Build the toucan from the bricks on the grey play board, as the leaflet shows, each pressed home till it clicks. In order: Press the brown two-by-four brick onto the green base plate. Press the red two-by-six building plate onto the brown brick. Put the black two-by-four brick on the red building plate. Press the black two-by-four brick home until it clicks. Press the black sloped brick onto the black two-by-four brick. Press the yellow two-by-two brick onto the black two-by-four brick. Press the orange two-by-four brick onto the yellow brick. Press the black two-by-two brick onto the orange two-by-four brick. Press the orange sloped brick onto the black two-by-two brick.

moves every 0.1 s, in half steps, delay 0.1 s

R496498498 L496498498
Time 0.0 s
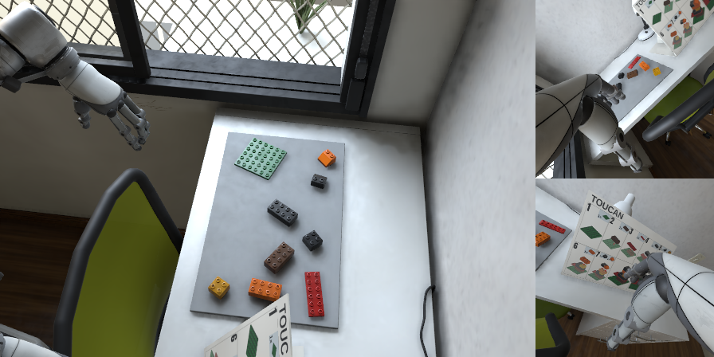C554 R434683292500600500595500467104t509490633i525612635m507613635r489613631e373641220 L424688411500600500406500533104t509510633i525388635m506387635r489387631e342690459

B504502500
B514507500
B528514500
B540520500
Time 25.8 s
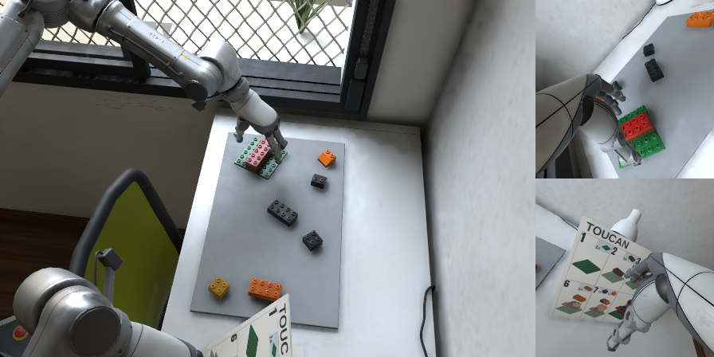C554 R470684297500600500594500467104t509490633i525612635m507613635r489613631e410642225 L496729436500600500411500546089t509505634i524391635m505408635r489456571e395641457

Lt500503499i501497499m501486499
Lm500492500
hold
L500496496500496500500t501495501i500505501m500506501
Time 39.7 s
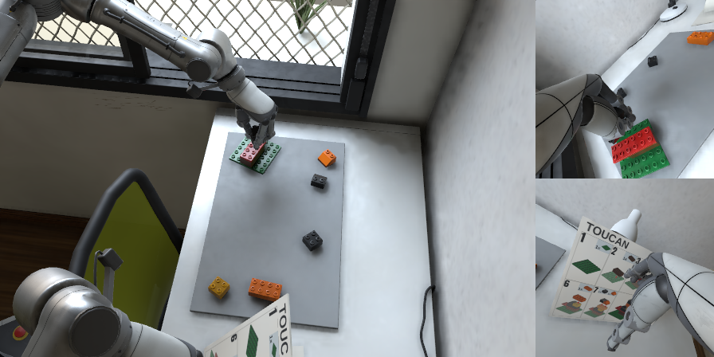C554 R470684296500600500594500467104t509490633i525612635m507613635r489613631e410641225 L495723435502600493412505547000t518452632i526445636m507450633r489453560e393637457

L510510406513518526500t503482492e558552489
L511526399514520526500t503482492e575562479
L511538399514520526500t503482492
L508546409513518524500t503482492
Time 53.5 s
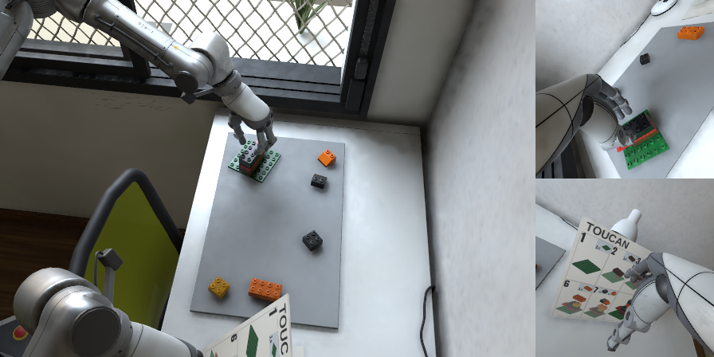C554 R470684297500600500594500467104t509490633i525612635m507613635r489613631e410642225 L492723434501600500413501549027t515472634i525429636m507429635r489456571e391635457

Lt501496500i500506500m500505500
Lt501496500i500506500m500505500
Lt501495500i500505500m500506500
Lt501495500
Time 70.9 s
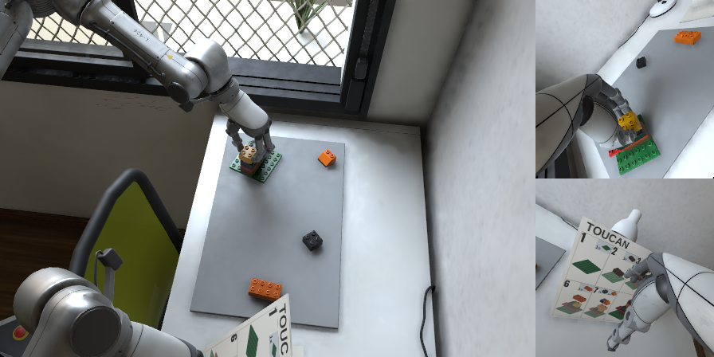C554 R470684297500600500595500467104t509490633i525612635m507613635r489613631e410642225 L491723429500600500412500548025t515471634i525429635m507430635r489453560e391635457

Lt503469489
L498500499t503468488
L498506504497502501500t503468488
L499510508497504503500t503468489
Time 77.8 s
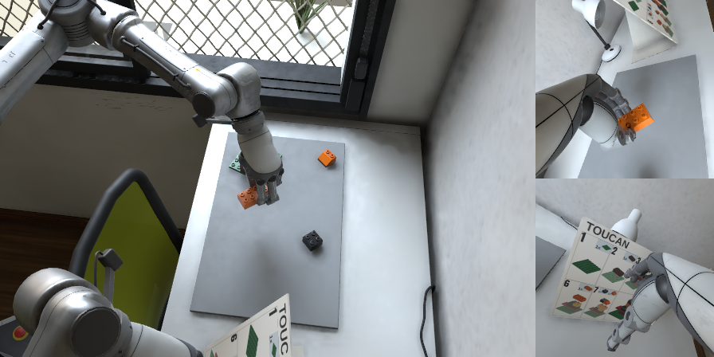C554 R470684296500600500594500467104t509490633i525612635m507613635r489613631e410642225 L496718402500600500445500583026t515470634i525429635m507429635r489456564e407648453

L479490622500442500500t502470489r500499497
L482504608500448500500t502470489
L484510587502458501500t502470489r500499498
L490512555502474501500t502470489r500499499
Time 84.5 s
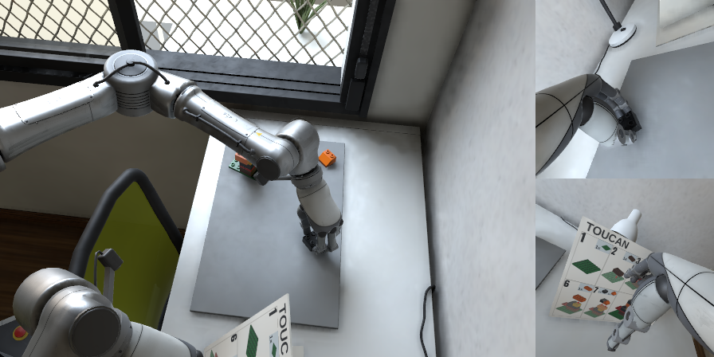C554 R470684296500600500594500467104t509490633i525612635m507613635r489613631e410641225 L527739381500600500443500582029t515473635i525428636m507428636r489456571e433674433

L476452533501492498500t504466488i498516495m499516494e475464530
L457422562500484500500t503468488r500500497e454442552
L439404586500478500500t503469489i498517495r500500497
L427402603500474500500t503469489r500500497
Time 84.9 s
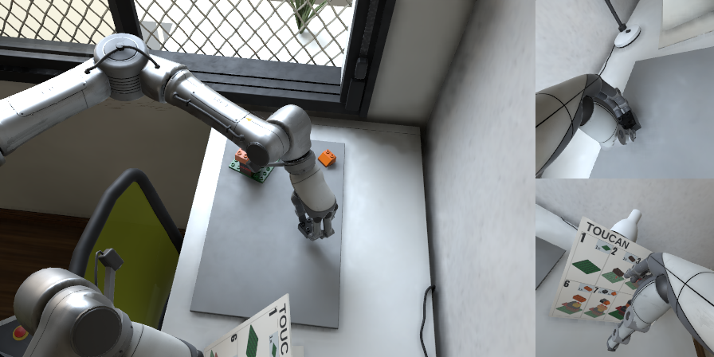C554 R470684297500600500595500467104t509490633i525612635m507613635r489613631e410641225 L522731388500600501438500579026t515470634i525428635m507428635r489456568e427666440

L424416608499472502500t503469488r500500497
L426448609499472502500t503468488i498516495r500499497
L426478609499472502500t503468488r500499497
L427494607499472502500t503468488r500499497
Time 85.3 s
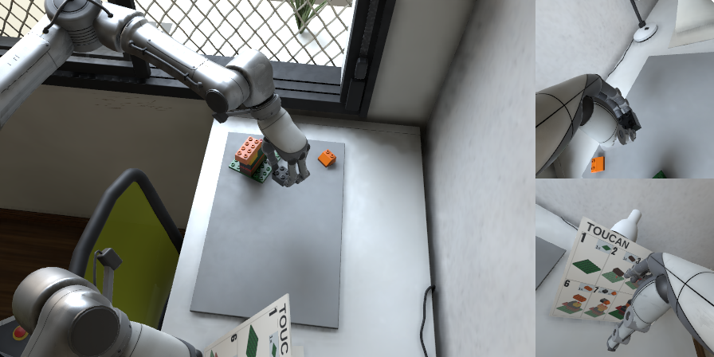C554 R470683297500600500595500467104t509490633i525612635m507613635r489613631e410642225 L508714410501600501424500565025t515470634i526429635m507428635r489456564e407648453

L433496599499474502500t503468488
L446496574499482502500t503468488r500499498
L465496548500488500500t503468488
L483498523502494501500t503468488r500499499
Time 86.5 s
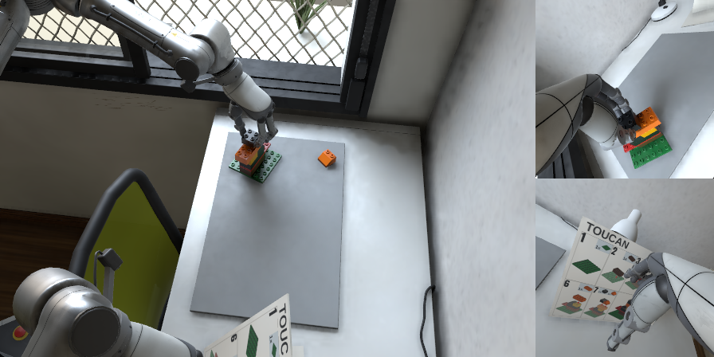C554 R470684297500600500595500467104t509490633i525612635m507613635r489613631e410642225 L492715433499600500413499550025t515470634i526429635m507428635r489454560e390633456

L499504502t503468488
L498502504t503468488
L497508501t502468488
L496514500t502469488
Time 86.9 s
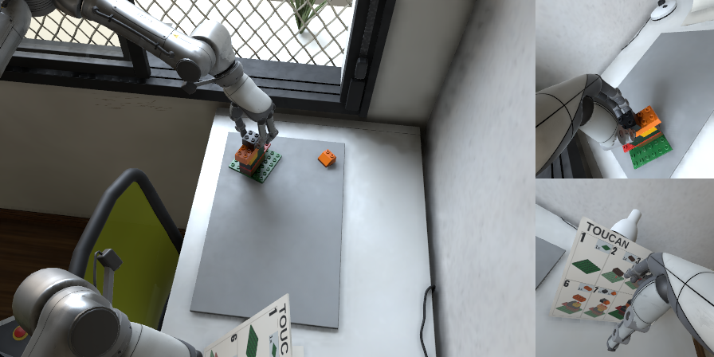C554 R470684296500600500594500467104t509490633i525612635m507613635r489613631e410642225 L493716434499600500413499550025t515470634i526429635m507428635r489454560e391634456

L496520500t502469488
L496524500t502469489
Lt502468489
Lt503468488
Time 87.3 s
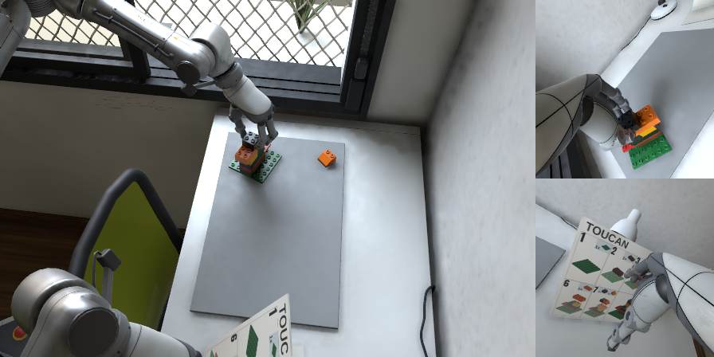C554 R470683296500600500594500467104t509490633i525612635m507613635r489613631e410642225 L493717434500600500413500550025t515470634i526429635m507429635r489454560e391634456

Lt503468488
Lt503468488
Lt502475492i498512497m500512496
L496510500t501492498i499504499m500504499
L496504500t500501500i500499500m499500500
L496500500m499500500
L496496498m500499500
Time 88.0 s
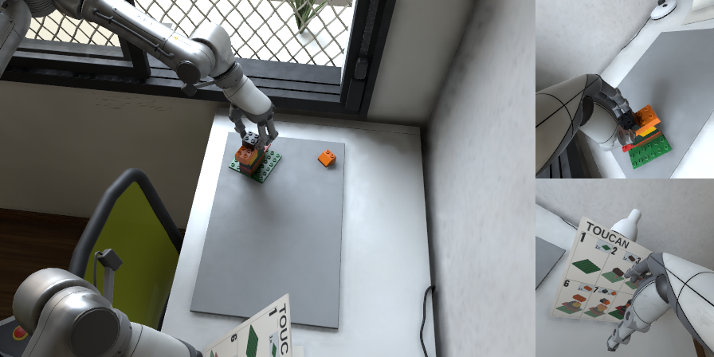C554 R470684296500600500594500467104t509490633i525612635m507613635r489613631e410642225 L493718434500600500413500550028t515471634i526428635m507428635r489454560e391634456

L496492498t500501500i500499500
Lt500502500i500497500m500497500
Lt499506500i500493500m500493500r500501503
L498494499t499507500m500493500r500502506
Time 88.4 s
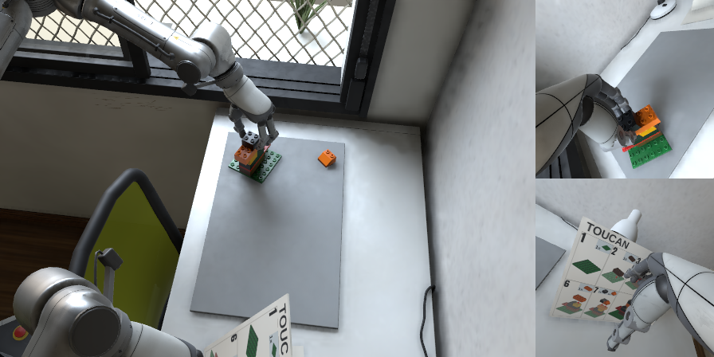C554 R470683297500600500595500467104t509490633i525612635m507613635r489613631e410642225 L493717434499600500413499550031t515473634i526426635m507426635r489454560e391634456

L496482498504500495500t499505500m500496500r500503507
L497468497510502492500t500502500r500502507
L509454495515504491500
L529450498515508491500r500500503
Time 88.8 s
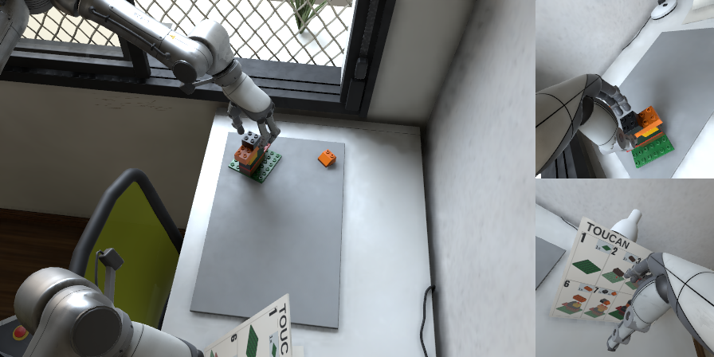C554 R470684297500600500595500467104t509490633i525612635m507613635r489613631e410642225 L493714434502600504414500550044t514480634i526420635m507419635r489457568e389632456

L560470503516516490500
L585498506514522489500
L601530509514526489500r500500501
L605550511514526489500e594594477
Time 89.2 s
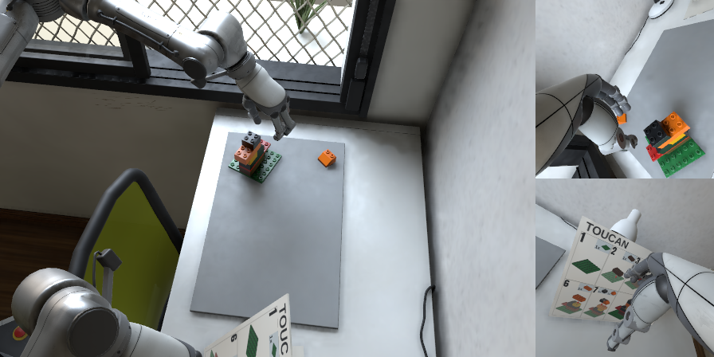C554 R470683296500600500594500467104t509490633i525612635m507613635r489613631e410642225 L505709435510599513419500559044t514480634i526420635m507419635r489457571e396639456

L606562509515528487500
L602564507513528486500
L591568508509524489500
L575564508505518494500
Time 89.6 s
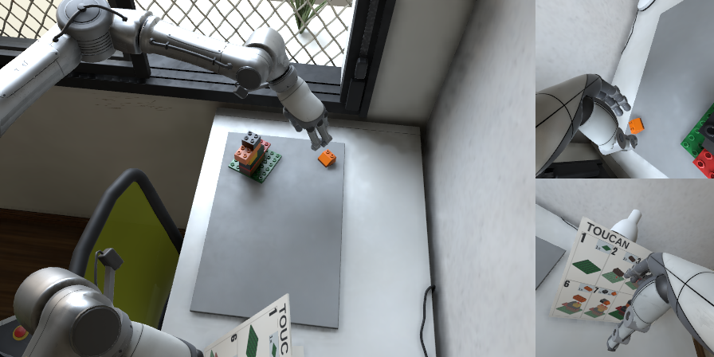C554 R470684297500600500595500467104t509490633i525612635m507613635r489613631e410641225 L527720437520596519433500574044t514480634i526420635m507419635r489457571e415658449

L545550503502512496500
L518534499
L503514499
hold
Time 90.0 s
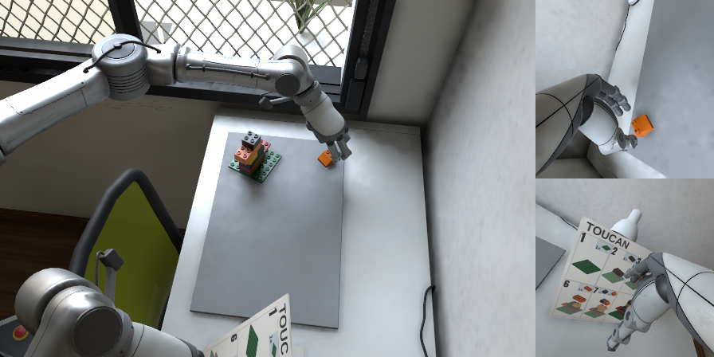C554 R470684296500600500595500467104t509490633i525612635m507613635r489613631e410641225 L539732438524595518440500580044t514480634i526420635m507419635r489457571e427671439

hold
hold
L498516499
L500530500t500498500i500502500m500502500
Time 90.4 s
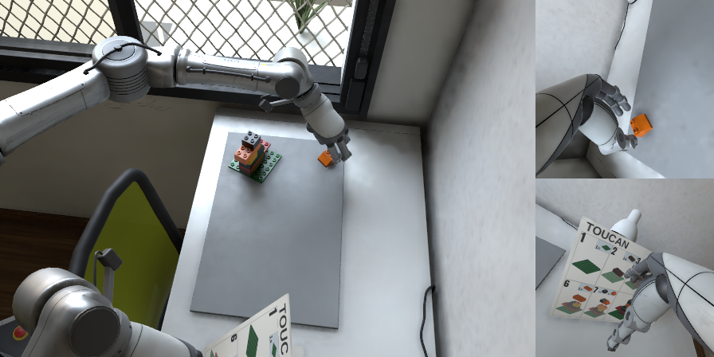C554 R470684296500600500594500467104t509490633i525612635m507613635r489613631e410641225 L539732438525595518440500580044t514480634i526420635m507419635r489457571e428671439

L498534499t501495500i500505500m500505500
L496524500i500505500m500505500
L496512500t501496500i500505500m500505500
L496502498t501496500i500505500m500505500
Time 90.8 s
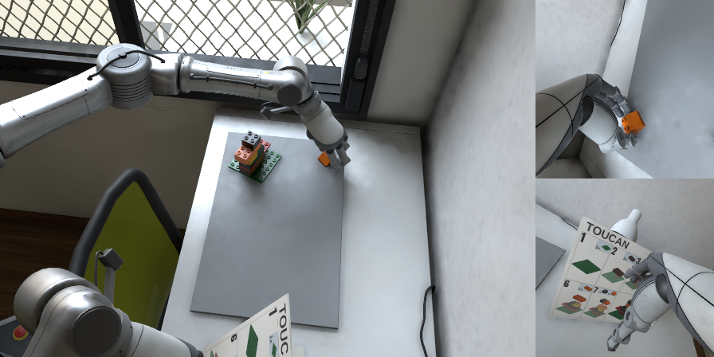C554 R470684297500600500594500467104t509490633i525612635m507613635r489613631e410641225 L539739439525595518440500580036t514476634i526424635m507424635r489457571e429675437

L496500498502500501500i500505500m500505500
L496500498t501497500i500506500m500505500
Lt500501500i500507500m500500499
L494498499i500507499m500500499
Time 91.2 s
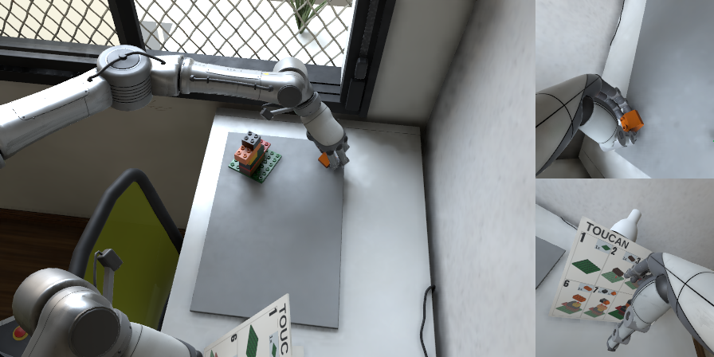C554 R470684296500600500594500467104t509490633i525612635m507613635r489613631e410641225 L539739438525595518440500580030t515473634i526426636m507428636r489457571e429675437

L489480499502498501500i500509499
L482456496500496500500t500498500i500504499
L455420488501490498500t502484497i499506498m500506498r500500498e450434552
L421398480501482498500t503472492i498510496m500511496r500500497
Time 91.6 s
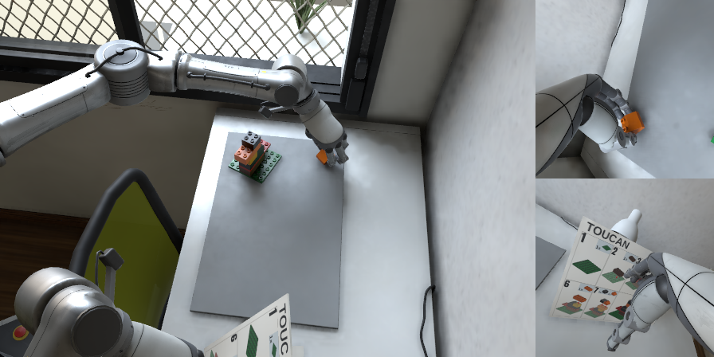C554 R470684297500600500595500467104t509490633i525612635m507613635r489613631e410641225 L538736438524595519439500579030t514476634i526432636m507428635r489457571e426672440

L385388472500476500500t504465488i497517494m500514495r500500497
L365396463499472502500t503468489r500500497
L359420462497470501500t503468489i497519494m499515494r500500497
L363450462497470501500t503468489r500500497
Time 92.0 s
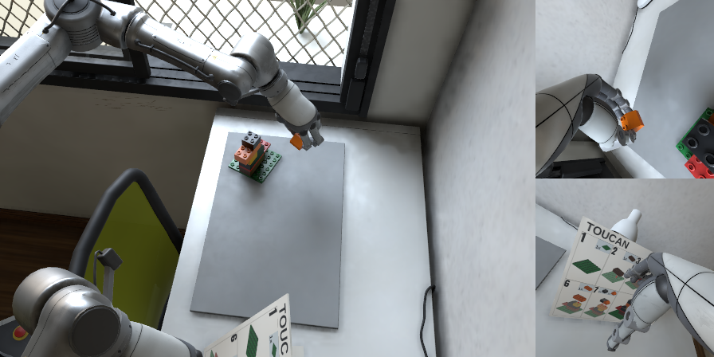C554 R470683297500600500595500467104t509490633i525612635m507613635r489613631e410641225 L517715434521595524427499568026t515472634i526430636m507429635r489457568e404648454

L377476466497472501500t503468488i497518494r500499497
L399494471497478501500t503468488r500499497
L436510482497486501500t503467488r500499497
L469522490t503468488r500499497
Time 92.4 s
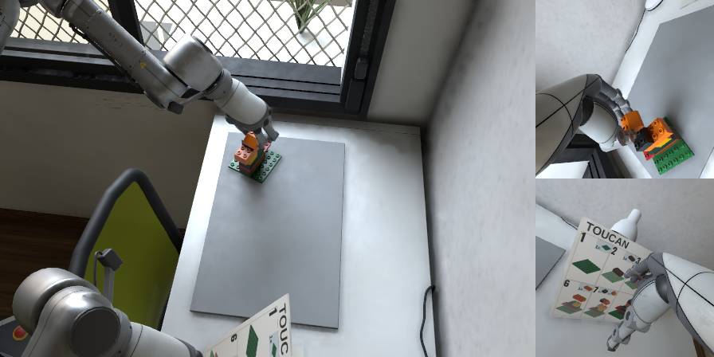C554 R470684296500600500594500467104t509490633i525612635m507613635r489613631e410641225 L492708427517595527415500553025t515472634i527431636m507430635r489456564e385627456

L490528498499498502500t503468488
L496530500t502475492i497514495m499511496r500499498
L496516498499500502500t502477493i497513496m499510496r500499499
L495504498t502477493r500498499
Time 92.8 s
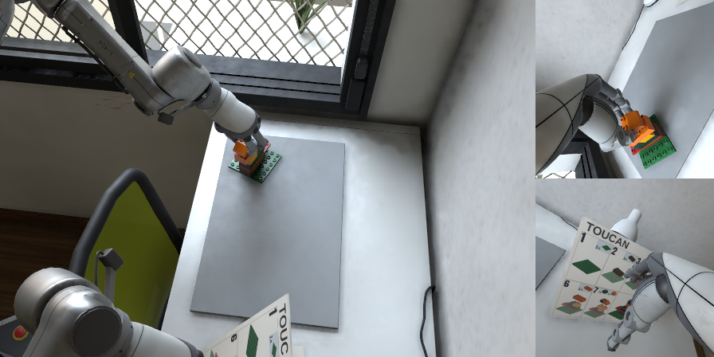C554 R470684297500600500594500467104t509490633i525612635m507613635r489613631e410641225 L489713426516595527413500550026t515472634i527431636m507430635r489455561e385627456

Lt502477493
Lt502477493
L497500501t502477493
L500502504497500501500t502477493
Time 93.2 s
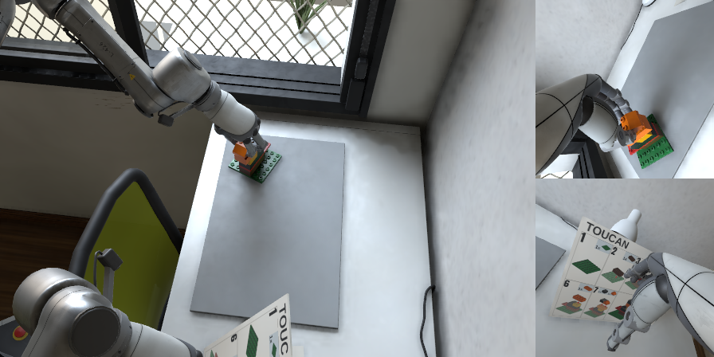C554 R470684296500600500594500467104t509490633i525612635m507613635r489613631e410641225 L488714426515595527413500550026t515472634i526431636m506430635r489453560e385627456

L503504508496498500500t502477493
L502506505496498500500t502477493
L499506502t502477493
L499504502t502477493
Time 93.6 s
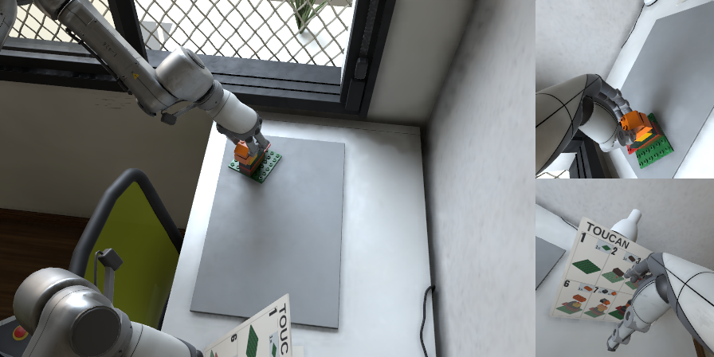C554 R470684297500600500594500467104t509490633i525612635m507613635r489613631e410641225 L489716427514596524413500549026t515472634i526431636m506430635r489453560e386628456

L500504504t502475492
L499508502t502472491i498516495m500512495
L499514502t503469489i497517494m500513494
L499520502t503468489i497518494m500514495
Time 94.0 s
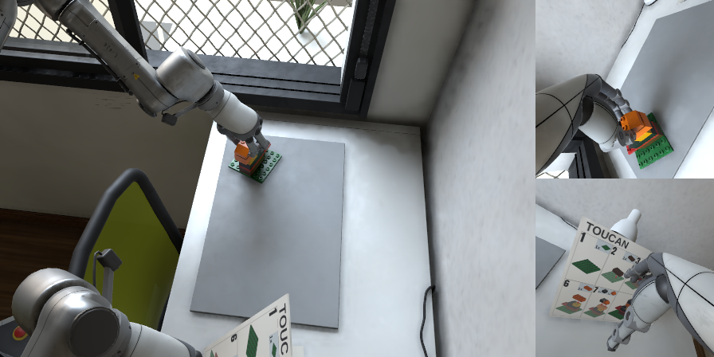C554 R470683296500600500594500467104t509490633i525612635m507613635r489613631e410641225 L489716427515596524413501550026t515472634i526431636m507430634r489453560e386629456

L499522502t503468489m499514495
L499520502t503468489i498517494m499513495
Lt503468489i498518494
Lt503467489
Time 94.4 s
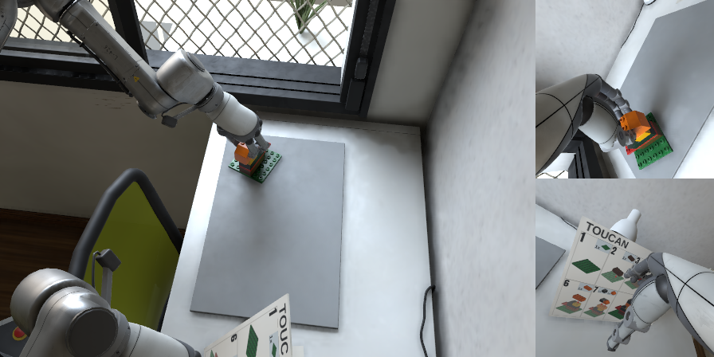C554 R470683296500600500594500467104t509490633i525612635m507613635r489613631e410641225 L489717427515596525413501550025t515473634i526432636m506431634r489453560e387629456

Lt503467488
Lt502475493i497513496m500510497
L497510503t501491498i499504499m500503499
L497502501t500501500i500499500m500499500
L497498501
L496494500i500499500
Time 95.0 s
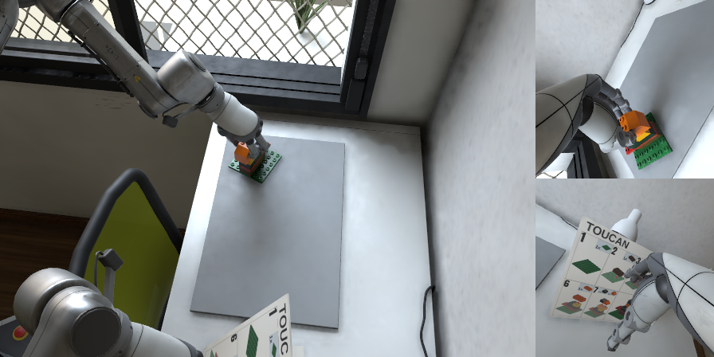C554 R470684297500600500594500467104t509490633i525612635m507613635r489613631e410641225 L490718427514596524413500549029t514475634i526430636m507430634r489453560e387629456

Lt500500499m500499500
Lt500502500i500497500m500497500
Lt499505500i500492500m500492501r500502503
L498494499t499506500i500490500m500491501r500503507
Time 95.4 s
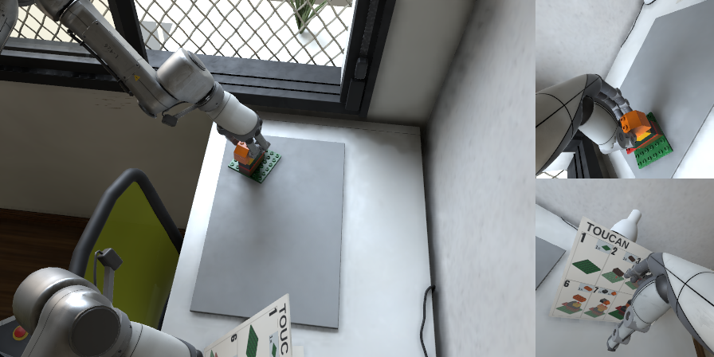C554 R470683297500600500595500467104t509490633i525612635m507613635r489613631e410641225 L489717428514596524413500549032t514476634i526428636m507427634r489453560e386629456

L500484500497500503500t500503500m500494501r500503507
L499468497491500505500r500502507e496502500
L502448481489500506500t500499500
L506434457489500506500t500499500r500500503
